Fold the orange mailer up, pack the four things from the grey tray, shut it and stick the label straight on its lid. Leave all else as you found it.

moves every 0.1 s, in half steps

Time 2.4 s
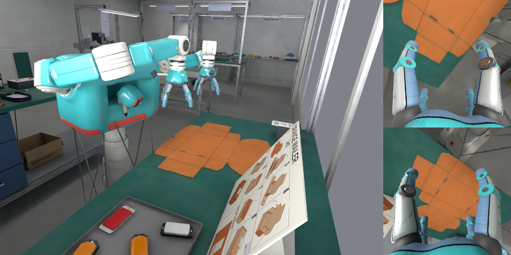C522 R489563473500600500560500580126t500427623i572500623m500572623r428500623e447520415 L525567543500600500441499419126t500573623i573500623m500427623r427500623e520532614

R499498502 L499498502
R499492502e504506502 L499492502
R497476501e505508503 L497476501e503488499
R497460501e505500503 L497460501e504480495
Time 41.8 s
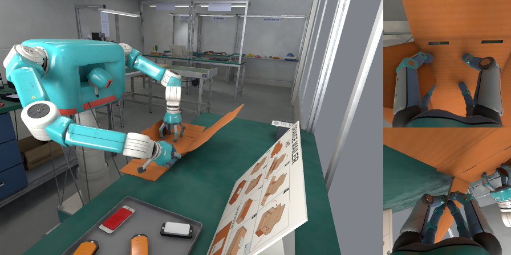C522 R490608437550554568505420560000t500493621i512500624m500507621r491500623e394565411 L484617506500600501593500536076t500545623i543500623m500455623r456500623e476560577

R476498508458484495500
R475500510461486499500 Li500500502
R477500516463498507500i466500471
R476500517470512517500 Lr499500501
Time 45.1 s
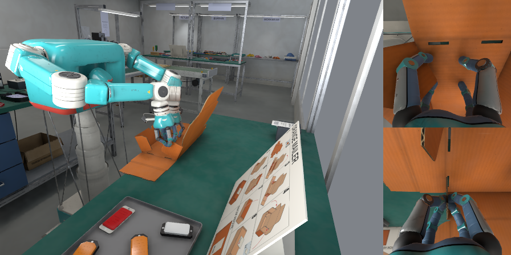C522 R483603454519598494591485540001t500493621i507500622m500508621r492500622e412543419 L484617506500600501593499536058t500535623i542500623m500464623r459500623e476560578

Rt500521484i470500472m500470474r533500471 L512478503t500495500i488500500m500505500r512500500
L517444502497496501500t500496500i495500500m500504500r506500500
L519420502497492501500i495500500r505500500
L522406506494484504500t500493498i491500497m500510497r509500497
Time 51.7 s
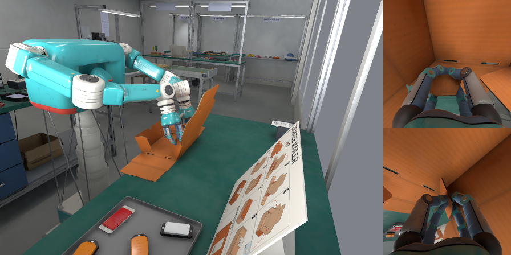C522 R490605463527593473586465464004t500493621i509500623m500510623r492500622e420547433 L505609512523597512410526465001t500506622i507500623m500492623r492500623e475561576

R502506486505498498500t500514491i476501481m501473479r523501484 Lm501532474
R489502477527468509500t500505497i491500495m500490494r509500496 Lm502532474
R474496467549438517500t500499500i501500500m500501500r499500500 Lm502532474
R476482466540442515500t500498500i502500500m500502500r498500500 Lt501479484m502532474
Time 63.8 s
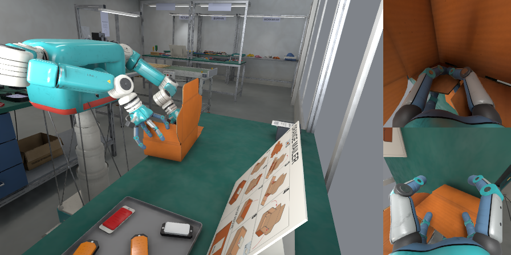C522 R472589440554584504451528583100t500443623i557500623m500557623r444500623e389523397 L503613513564574479426551456001t500506622i507500623m500492623r493500622e470573597

R515482543505524504500
R518496555497516505500m500501500
R518502551494510504500m500504500r501500500
R510502529m500506499r501500500
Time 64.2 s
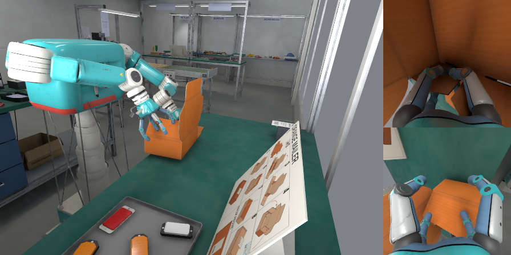C522 R475586449551586496462526589093t500443623i557500623m500550624r443500623e399522404 L503613513564574479426551455001t500506622i507500622m500492623r493500622e470573597

Rm500511499
R501502503m500513499
Rm500513499
R505510513499500497500t500506500i495500500m500498500r505500500
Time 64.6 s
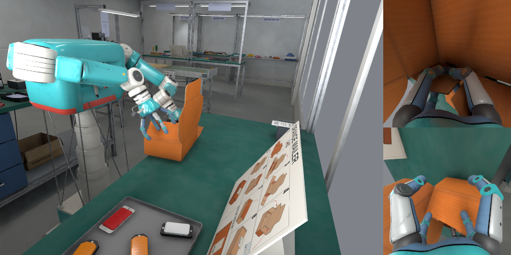C522 R476586451551586495464527589094t500443623i557500623m500550624r443500623e400522404 L503613513564574479426551456001t500506622i507500623m500492623r493500622e470573597

R510522529495500496500m500497499 Lt500479485i469501472m500531474
R516534536490500493500i495500500m500496500r506500500
R515540529486500491500t500503500i495500500m500495500r506500500
R512542517486500491500i495500500m500495501r505500500 L498516504
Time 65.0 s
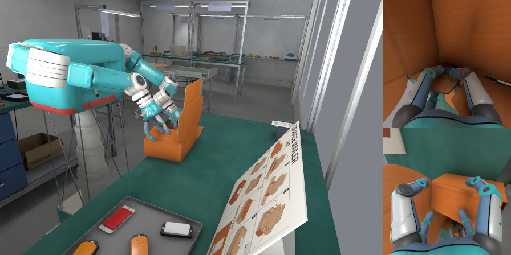C522 R479592457555583490465534587079t500449623i552500623m500542623r449500623e406527409 L503613513564574479426551456001t500506622i507500623m500492623r493500622e470573597

R509544504487502489500t500502500i495500500m500495501r505500500
R506544496487502489500t500503500i495500500m500496501r505500500
R505544489488500492500t500504500i495500500m500496501r505500500
R506540487493500492500t500504500i495500500m500496501r505500500
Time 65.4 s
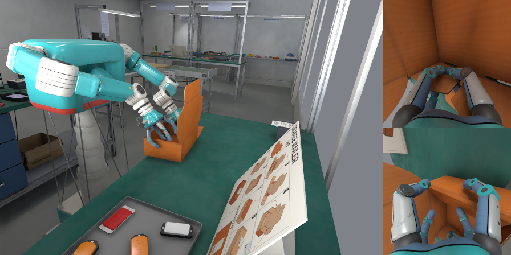C522 R481600458560578483468543584069t500452623i546500623m500535623r455500623e408533412 L503613513564574479426551456001t500506622i507500623m500492623r493500622e470573597

R505536485495500491500t500505500i495500500m500496500r505500500
R504528482496502494500t500505500i495500500m500496500r505500500
R509520482t500505500i495500500m500495500r505500500
R510516485498500499500t500505500i495500500r505500500 L498514504
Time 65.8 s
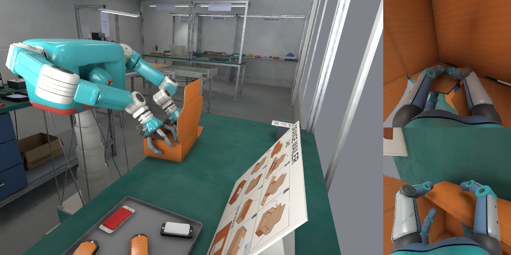C522 R482605455563575481471546584062t500458623i541500623m500533623r460500623e407538412 L503613513564574479426551456001t500506622i507500623m500492623r493500622e470573597

R507514490t500505500i495500500m500495500r505500500
R503512493t500505500i495500500m500495500r505500500 L498512504
R502508496t500505500i495500500m500501500r505500500 L498510504
R504504497t500505500i495500500m500501500r505500500 L498508504
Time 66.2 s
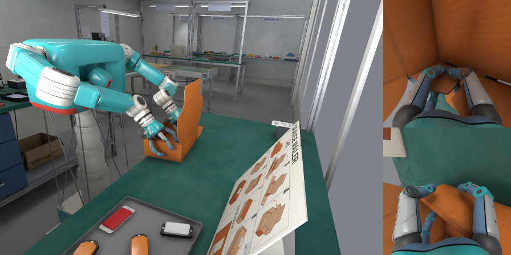C522 R483608454564575481471546584052t500464623i535500623m500530623r466500623e407539412 L503613513564574479426551456001t500506622i507500623m500492623r493500622e470573597

R504502497t500505500i495500500r505500500 L498506504
R504502497t500505500i495500500r505500500
Rt500505500i495500500r505500500
R503500499t500505500i495500500r505500500
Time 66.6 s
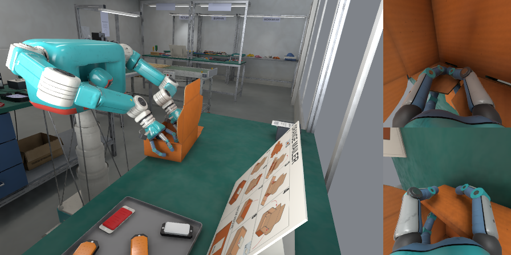C522 R484608454564575481470546583048t500470623i529500623m500532623r472500623e408539413 L503613513564574479426551456001t500506622i507500623m500492623r493500622e471573597

R504500497t500505500i495500500r505500500
R504500497t500505500i495500500m500499500r505500500
R504500497t500505500i495500500r505500500
R503500499t500505500i495500500m500499500r505500500
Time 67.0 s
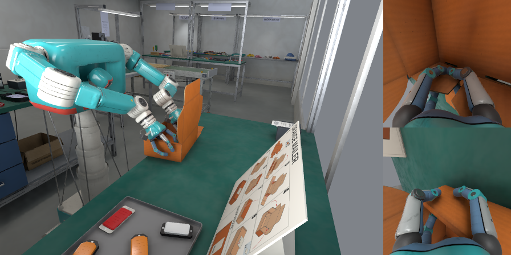C522 R485609453564575481470547583042t500477623i524500623m500532623r477500623e408540413 L503613513564574479426551456001t500506622i507500623m500492623r493500622e470573597

R503500499t500505500i495500500r499500500
R504502497t500505500i495500500r499500500
Rt500505500i494500500
R501500498t500505500i494500500
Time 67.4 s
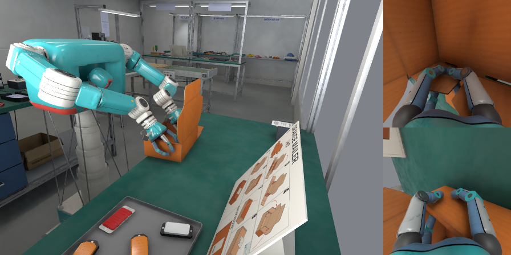C522 R486609453564575481470547583036t500483623i518500623m500532623r476500623e408540413 L503613513564574479426551456001t500506622i507500623m500492623r493500622e470573597

Rt500505500i494500500
R500500500t500501500i494500500
Rt500505497i493500496m500492497r508500497
R502502501t500513492i481500488m500478492r521500490
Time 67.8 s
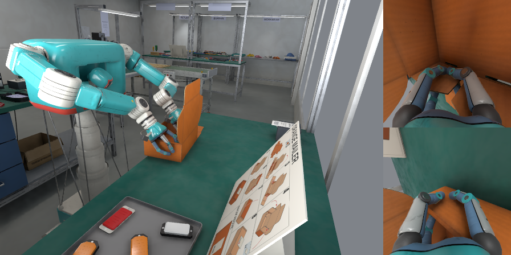C522 R486609453564575481471547583034t500485624i514500624m500532623r476500623e408540413 L503613513564574479426551456001t500506622i507500623m500492623r493500622e470573597

Rt500520487i472500479m500468485r531500482
Rt500515491i478500485m500480492r524500487
Rt500513492i478500484m500487494r522500487
Rt500515490i475500481m500484492r525500484
R497500505t500511493i480500486m500489495r520500488
R497504505t500508495i484499490m500494497r516499492
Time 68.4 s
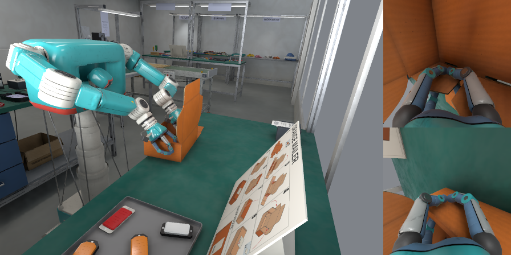C522 R486610452564574480471547583012t500492620i509500620m500517619r484500620e408540413 L503613513564574479426551456001t500506622i507500623m500492623r493500622e470573597

R498510504t500506497i488499493m500497499r512499494
R498516504t500504498i490499495m500499500r510499496
R498522504t500503499i492499496m500501501r508499497
R498528504t500502499i493498497m500502501r507498497
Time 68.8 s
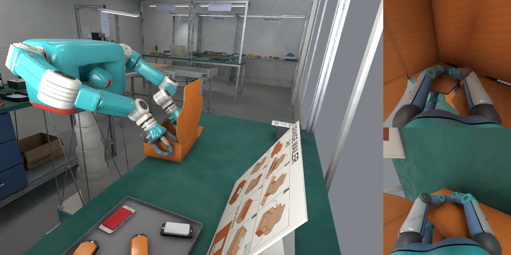C522 R486611452564574481471547583014t500491620i508500620m500519619r483500621e408541413 L503613513564574479426551456001t500506622i507500623m500492623r493500622e470573597

R497530505i495498498m500502501r507498497
R497526505i495500497m500500501r507500497
R499528506
R499530506t500501499i496500498r506500498
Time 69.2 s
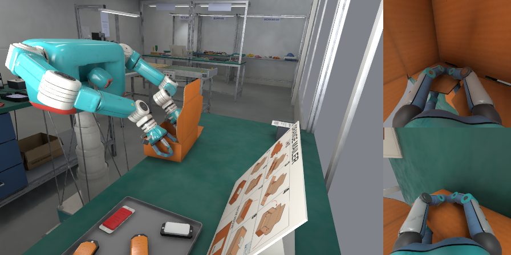C522 R486612452563575482470546583015t500491620i508500620m500520621r482500621e408542413 L503613513564574479426551456001t500506622i507500623m500492623r493500622e470573597

R499530506m500500499
hold
Rm500501500
Ri496500498
hold
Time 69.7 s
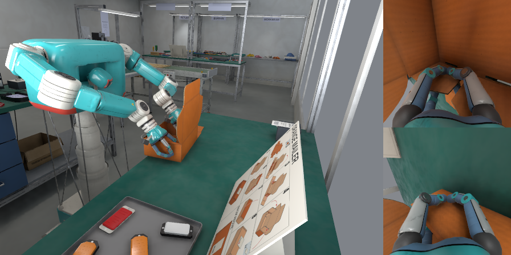C522 R486613452562576482469545584017t500491620i508500620m500521620r482500621e408542413 L503613513564574479426551456001t500506622i507500623m500492623r493500622e470573597

hold
R499532506t500501500
R499536506
R499540506
Ri497500498
R500540504
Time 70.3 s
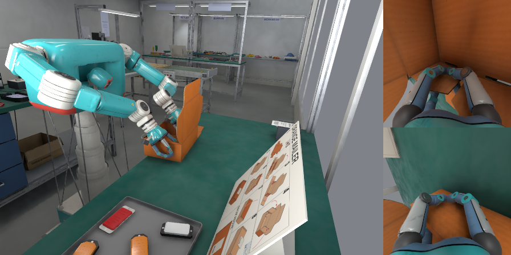C522 R486613452562577483468544584017t500490621i508500620m500521620r482500621e408542413 L503613513564574479426551456001t500506622i507500623m500492623r493500622e470573597

R500540504r505500498
hold
hold
R498532504t500508495i488500493m500491496r514500493
R499526502t500516490i477500484m500480489r525500485e503518508
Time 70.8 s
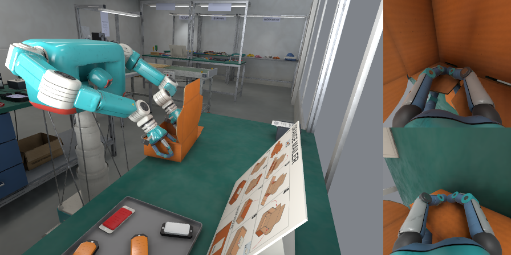C522 R485613452561577483468544584014t500491620i508500620m500518619r483500621e408541413 L503613513564574479426551456001t500506622i507500623m500492623r493500622e470573597

R499518502t500519486i473500478m500475485r530500479
R499512502
Ri473500477
hold
R499512502
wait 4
R499518502
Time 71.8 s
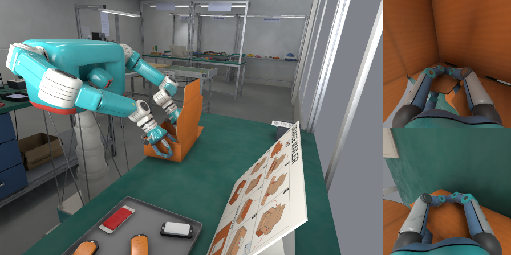C522 R485613452561577483468544584011t500493620i508500620m500517619r483500621e408540414 L503613513564574479426551456001t500506622i507500623m500492623r493500622e470573597

R499524502
R499530502
R499534502
R499536502
hold
R499538502
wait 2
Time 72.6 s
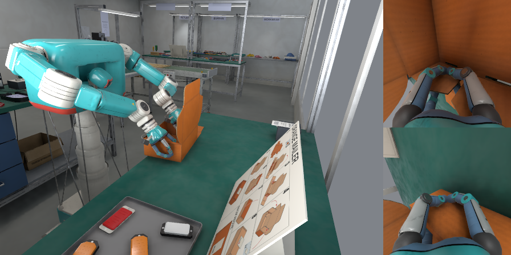C522 R485613452561577483468544584011t500493620i508500620m500517619r483500621e408541414 L503613513564574479426551456001t500506622i507500623m500492623r493500622e470573597

R503500499500500500500
hold
hold
hold
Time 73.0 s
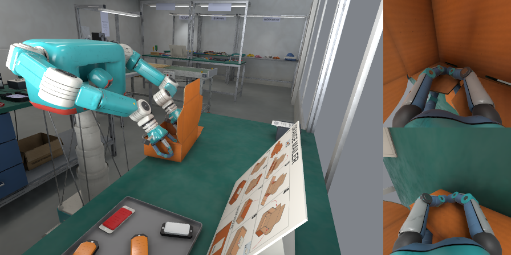C522 R486613452560578484466543584011t500493620i508500620m500517619r484500621e408540413 L503613513564574479426551456001t500506622i507500623m500492623r493500622e471573597

R500498500500500500500
hold
hold
hold
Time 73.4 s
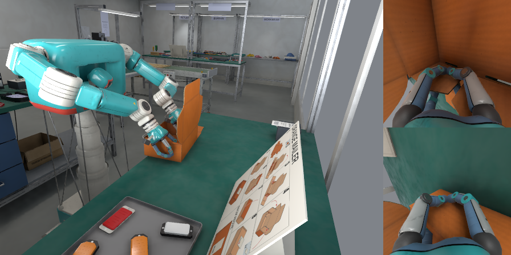C522 R486613452559579484466542584011t500493619i508500620m500517619r484500621e408539413 L503613513564574479426551456001t500506622i507500623m500492623r493500622e471573597

hold
Rt500509494i485500490m500488493r516500491
Rt500501500i499500500m500499500r501500500
Rt500499500i502500500m500501500r499500500
Rt500497500i503500500m500503500r497500500
Rt500497500i504500500m500503500r497500500
Rt500488501i513500501m500509501r491500500
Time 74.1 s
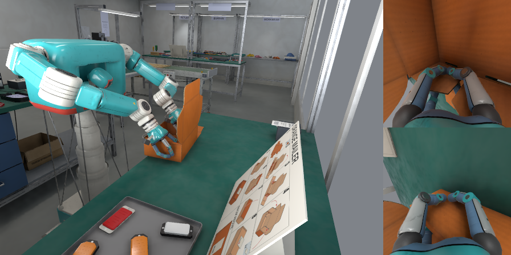C522 R486613452559579484466542584018t500489620i511500620m500521620r480500621e408539413 L503613513564574479426551456001t500506622i507500623m500492623r493500622e470573597

Rt500482502i516500502m500514502r488500501
Rt500486502m500516502r487500501
Rm500514502r494500501
Rt500498501i504500501m500511502r501500501
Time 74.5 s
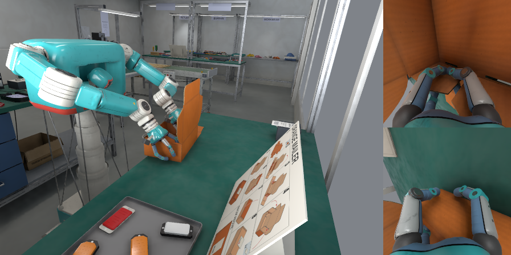C522 R486613452560579484466542584052t500473623i526500622m500538623r468500622e408540413 L503613513564574479426551456001t500506622i507500623m500492623r493500622e470573597

Rr504500501
Rm500503501
Rm500501500r503500500
Rm500500501
Rm500499500r503500499
R499508502495502497500t500505500i496500500m500496500r501500500
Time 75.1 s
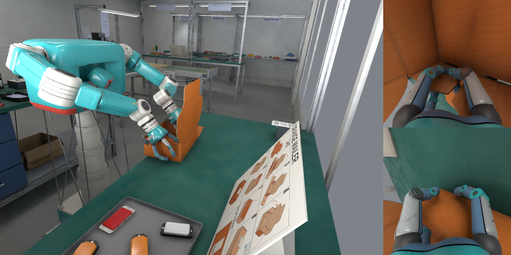C522 R486613452560578484466543584054t500473623i527500623m500540624r471500623e408539413 L503613513564574479426551456001t500506622i507500623m500492623r493500622e470573597

R500520504488504492500m500495499
R498522508484504492500t500505500i496500500m500499500
R497518510484504497500t500505500i496500500m500501500
R497518512485504499500t500505500i496500500
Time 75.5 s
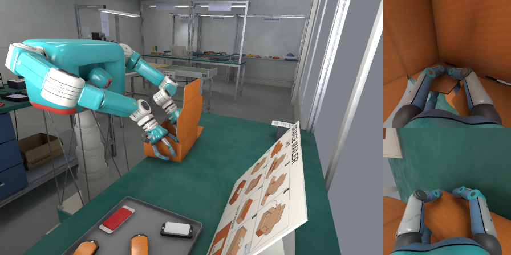C522 R486612451561576478467550580045t500480623i522500623m500538623r471500624e410540415 L503613513564574479426551456001t500506622i507500623m500492623r493500622e470573597

R498516513486504498500t500505500i496500500
Rt500505500i496500500m500501500
Rt500505500i496500500
Rt500505500i496500500
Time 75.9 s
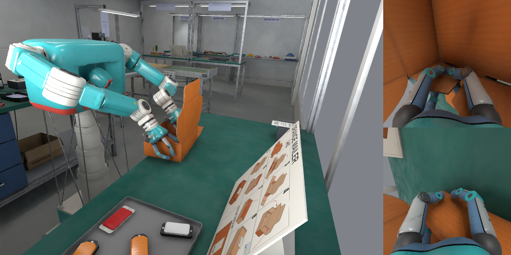C522 R486612451561576477466551579040t500485623i519500623m500538623r471500624e410540416 L503613513564574479426551456001t500506622i507500623m500492623r493500622e470573597

Rt500505500i495500500
Rt500505500i495500500
Rt500505500i495500500
Rt500505500i495500500
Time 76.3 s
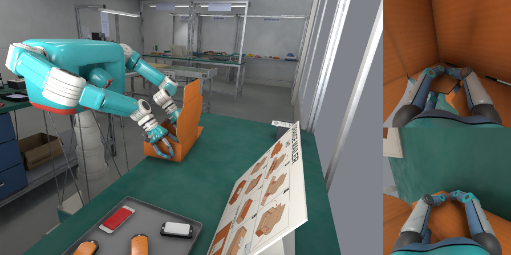C522 R486612451561576476466551579033t500492623i513500623m500538623r471500624e410540416 L503613513564574479426551456001t500506622i507500623m500492623r493500622e470573597

Rt500505500i495500500
Rt500505500i495500500
Rt500500499i495500500
Ri494500499
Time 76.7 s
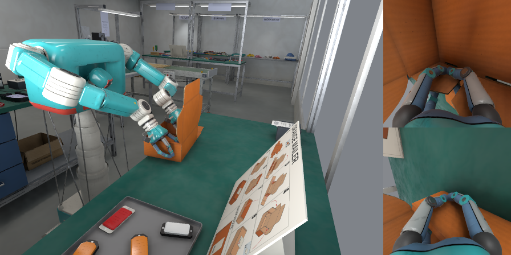C522 R486612451561576476467552579032t500494624i509500624m500538623r471500624e410540416 L503613513564574479426551456001t500506622i507500623m500492623r493500622e470573597

R498514513t500503498i496500498m500499500r502500499
R498506513t500513494i485500491m500485497r515500495
R498500513t500521487i474500480m500472491r528500487
R500494513t500525481i468500472m500465485r534500481
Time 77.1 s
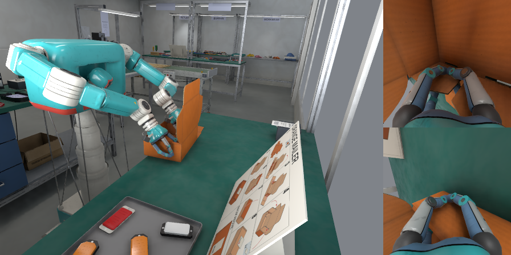C522 R486612451561576476467552579017t500496623i507500623m500526620r479500621e410540416 L503613513564574479426551456001t500506622i507500623m500492623r493500622e470573597

R500488513m500476489r526500485
R502486510t500525481i468500473r526500484
R503490508
Rt500526481i469500473
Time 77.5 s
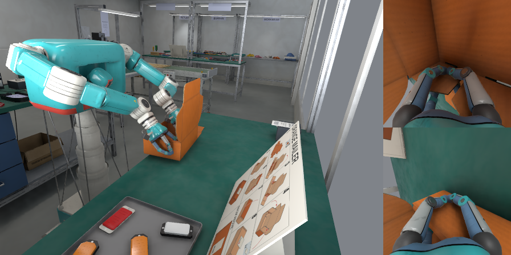C522 R485610452561575475468553578013t500496623i505500622m500522619r481500621e411539416 L503613513564574479426551456001t500506622i507500623m500492623r493500622e470573597

hold
hold
R504496506
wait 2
Rt500527479r525499484
Li469500473r531500473
Rm499481491r525499485
Rm499481491r525499485
R504500506t500524482i473500478m499486494r520498489
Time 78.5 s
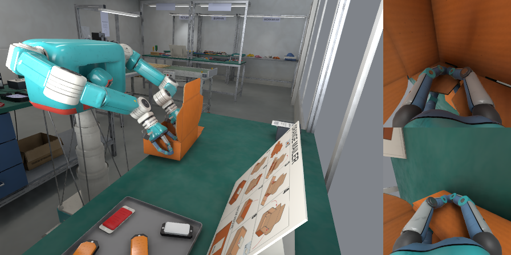C522 R485610452561575474468553578013t500496624i506500622m500522620r481500621e411539416 L503613513564574479426551456001t500506622i507500623m500492623r493500622e470573597

R502506505t500521485i476500482m499490496r516498492
R502510505t500520487i478500485m499493498r513498494
R502512505t500519488i480500487m499495498r511498495
R504514506t500518489i481500488m499496499r509498496
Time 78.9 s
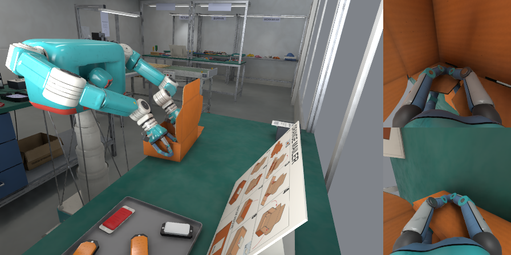C522 R485612452562575475468553579014t500496624i506500623m500523620r481500621e410540416 L503613513564574479426551456001t500506622i507500623m500492623r493500622e470573597

R504520506t500515491i482500488m499496499r508498496
R504526506t500514492i482500489r510500495
R504530506i483500489m500497499
R504532506t500513492r509500496
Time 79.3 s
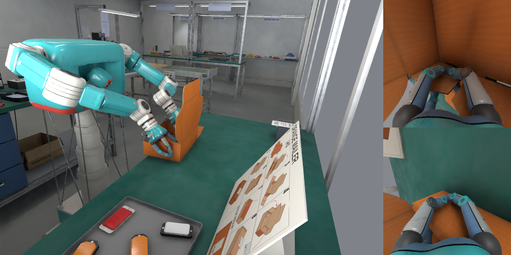C522 R485612452561575475467552579014t500496624i506500623m500523620r481500621e410540416 L503613513564574479426551456001t500506622i507500623m500492623r493500622e470573597

R504534506
Ri484500490m500498500
R504534506
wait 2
R502526505t500520487i476500482m500489495r517500491
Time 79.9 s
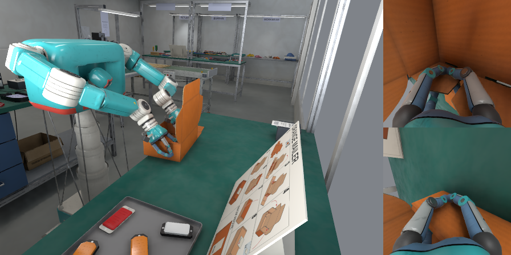C522 R485612452561576476467552579014t500496624i506500623m500523620r481500621e410540416 L503613513564574479426551456001t500506622i507500623m500492623r493500622e470573597

R499518506t500527479i467500470m500477488r528500482
R500512504t500528478i466500469m500477487r528500481
R498508504m500477487r528500481
R498506504
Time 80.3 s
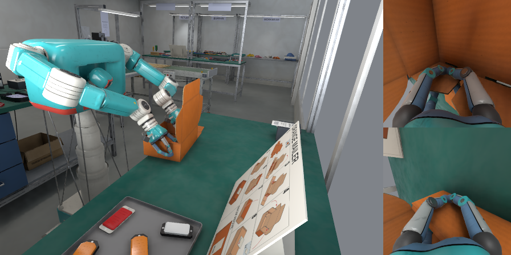C522 R485612452561576476467552579013t500496624i505500622m500522620r482500621e410540416 L503613513564574479426551456001t500506622i507500623m500492623r493500622e471573597

hold
hold
hold
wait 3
R498514504
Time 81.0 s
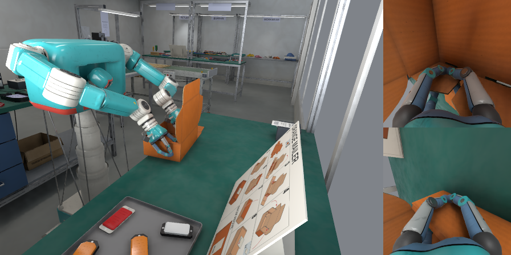C522 R485612452561575476467552579013t500496624i505500622m500522620r482500621e410540416 L503613513564574479426551456001t500506622i507500623m500492623r493500622e470573597

R498520504
R498526504
R498532504
R498536504
